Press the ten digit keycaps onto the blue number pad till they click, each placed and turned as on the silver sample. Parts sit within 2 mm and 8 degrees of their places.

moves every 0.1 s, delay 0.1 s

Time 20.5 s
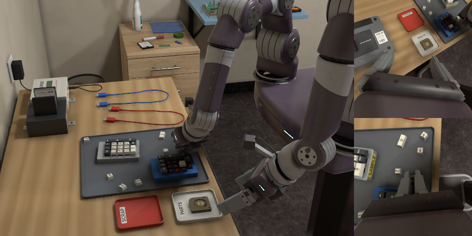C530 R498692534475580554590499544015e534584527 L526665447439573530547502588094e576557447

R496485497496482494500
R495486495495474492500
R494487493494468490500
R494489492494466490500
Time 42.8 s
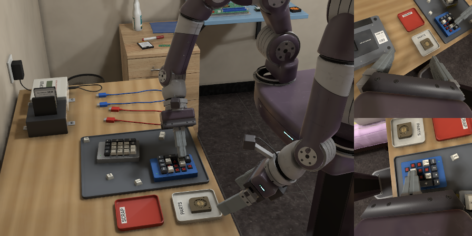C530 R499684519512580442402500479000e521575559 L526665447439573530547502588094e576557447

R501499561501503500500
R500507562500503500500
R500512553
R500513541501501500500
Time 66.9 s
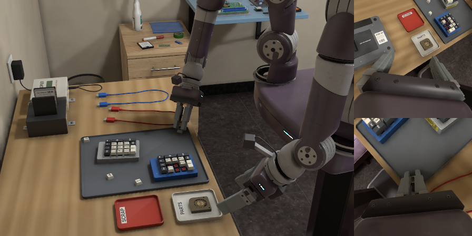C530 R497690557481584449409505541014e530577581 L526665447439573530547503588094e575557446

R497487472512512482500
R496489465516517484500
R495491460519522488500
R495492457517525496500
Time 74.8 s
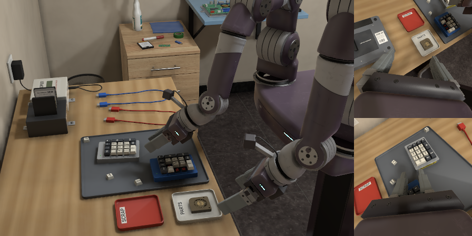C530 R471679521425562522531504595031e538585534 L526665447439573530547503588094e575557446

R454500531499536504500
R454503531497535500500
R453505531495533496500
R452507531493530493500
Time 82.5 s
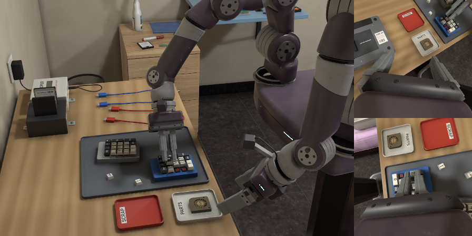C530 R491684506514580441403500477014e526585554 L526665447439573530547503588094e575557447

R500503502
R500503501
R501503500
hold
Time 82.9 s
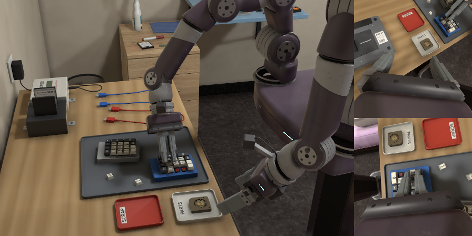C530 R491686506515580441403500476014e525587553 L526665447439573530547503588094e576557447

hold
R501500501500500500510
R501500501500500500505
R501499500
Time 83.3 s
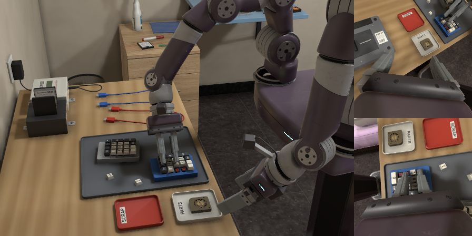C530 R491686506515580441403500476019e525587553 L526665447439573530547503588094e575557447

R501497499
R501495498
hold
hold
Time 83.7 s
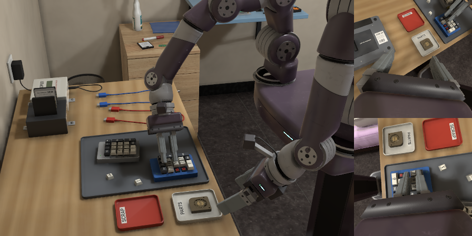C530 R491685505515580441403500476019e525586553 L526665447439573530547503588094e576557447

hold
hold
R501499500500500500480
hold
hold
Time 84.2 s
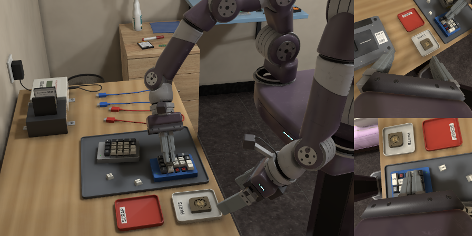C530 R491685505515580441403500476000e525586553 L526665447439573530547503588094e576557447

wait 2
R501501501
R501503501
R501504501
R501504500
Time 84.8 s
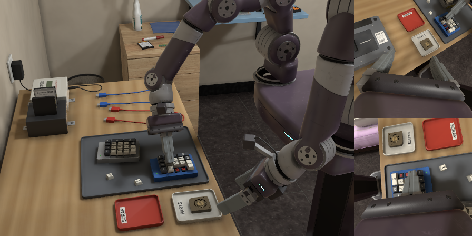C530 R491686505515580441403501476000e525587553 L526665447439573530547503588094e575557447

R501504500
R501505500
R501505501
R501505501
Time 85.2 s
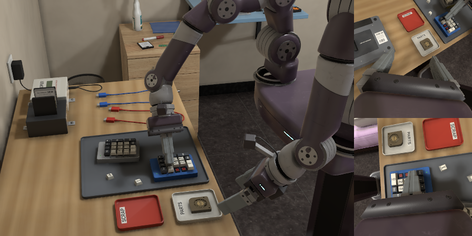C530 R491687505515579441403500476000e525588553 L526665447439573530547503588094e575557446

hold
hold
hold
hold
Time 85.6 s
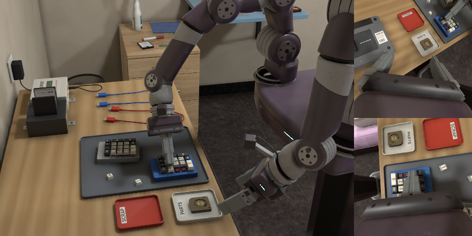C530 R491687505515579441403500476000e525588553 L526665447439573530547503588094e575557446

R500500500502505500500
R498496499503511499500
R494493497505519498500
R492491496506527498531
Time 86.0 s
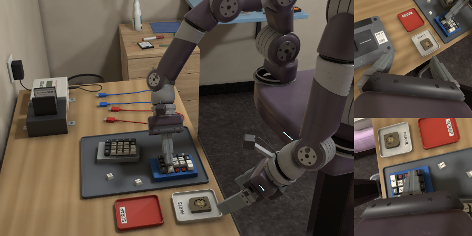C530 R489685504504583444400503497000e527585552 L526665447439573530547503588094e576557447

R491493496508532498500
R491495497508534499500
R490497497508536500500
R490498497508536500500
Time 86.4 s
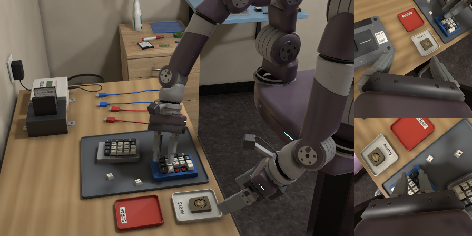C530 R485684503480589458412502547031e533578548 L526665447439573530547503588094e575557447

R489498497507536502500
R490499498506536504500
R491499498505536505500
R491499498504536506500
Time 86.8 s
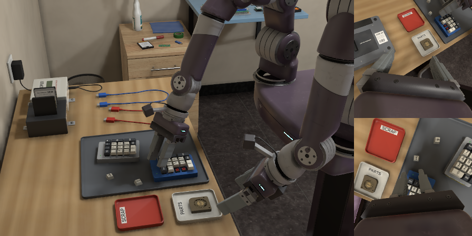C530 R480683502459589482448493585031e532572537 L526665447439573530547503588094e575557447

R491500498503536506500
R491500499501536507500
R492501499500536507500
R492501499500536507500
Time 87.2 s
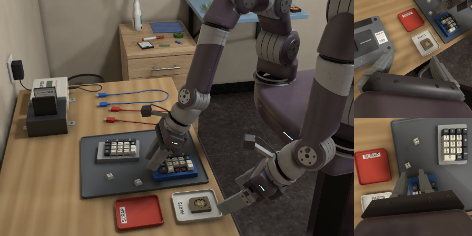C530 R476683501448585509499489599031e532575525 L526665447439573530547503588094e576557447

R492501499499536507500
R493502499498536507500
R493503499498536507500
R493503499498536506500
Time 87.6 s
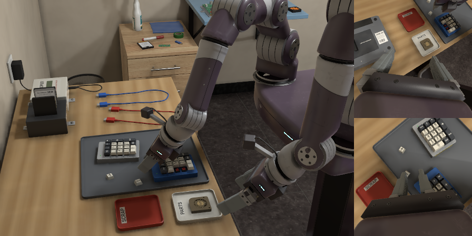C530 R473685500452580536552493585031e529583516 L526665447439573530547503588094e576557447

R493504498497534505500
R493506498497532504500
R494507499498527503500
R494507499498521501500
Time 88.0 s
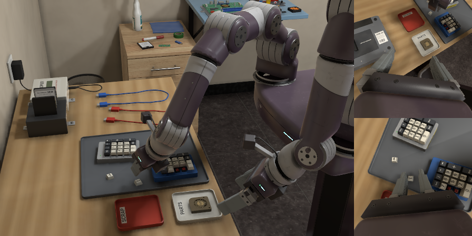C530 R471687499466579550582499558031e524595511 L526665447439573530547503588094e576557447

R496506499499513501500
R497505500499507501500
R499503500500503500500
hold
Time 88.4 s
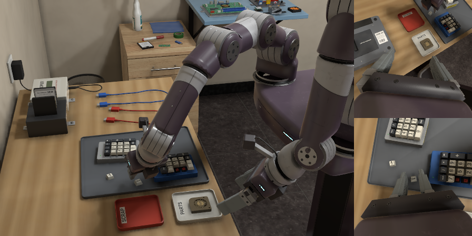C530 R469689498473580554589499545031e521601509 L526665447439573530547503588094e576557447

hold
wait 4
R500499502
hold
hold
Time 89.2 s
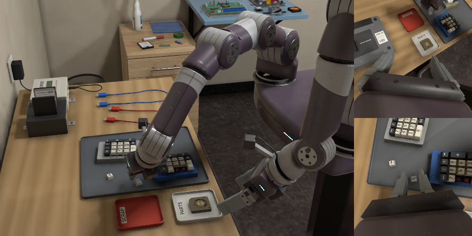C530 R469689499473580554589499546031e521601509 L526665447439573530547502588094e576557447

R500499501
hold
R500499501499500501491
R500502502
R499505502
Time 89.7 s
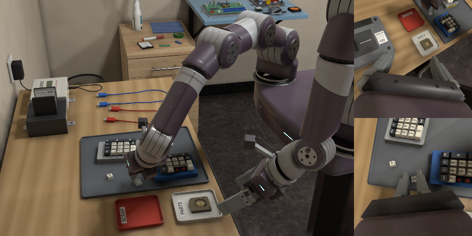C530 R469690499472580553589500546022e521601510 L526665447439573530547503588094e576557447

R499507502
R499507501
R500504501
R501502501
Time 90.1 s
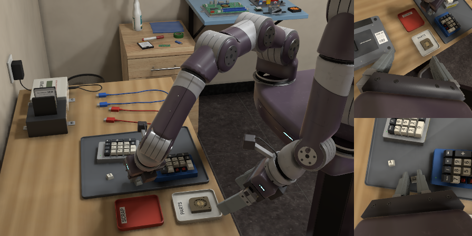C530 R468693499472580553589500546022e520604509 L526665447439573530547502588094e576557447

hold
hold
R500499501500500500489
hold
hold
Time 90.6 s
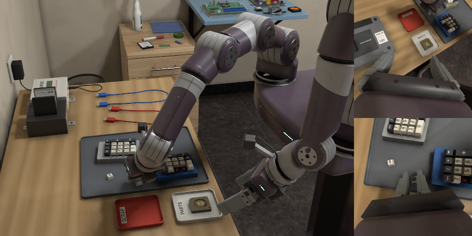C530 R468693499472580554589500546013e520604509 L526665447439573530547503588094e576557447

hold
hold
R501499501499500500496
hold
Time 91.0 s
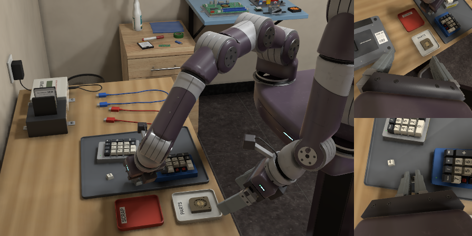C530 R468693499472580553589500546014e520604509 L526665447439573530547502588094e576557447

hold
hold
R502492501500496499500
R504485502500490498500
